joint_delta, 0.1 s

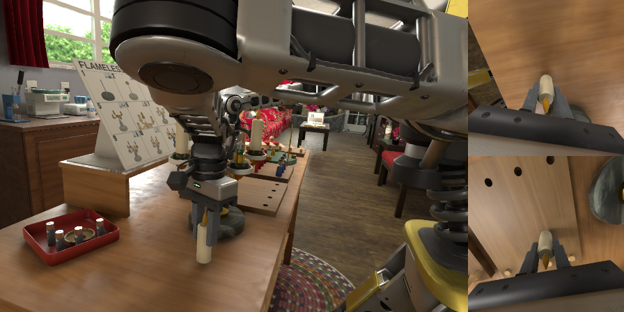R joints 90 41 -101 89 -90 79 -132, 492 -206 85, 0 0 -100, 0 100 0, 27. L joints 98 37 -116 112 -91 68 143, 392 139 65, 0 0 -100, 94 -34 0, 27. Torso joints 381. Base. Camera 185 566 340, 34 -91 -24, -93 -36 7

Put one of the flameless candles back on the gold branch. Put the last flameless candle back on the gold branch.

R540505520511529547501473 L538506515512541527493490 B500500500
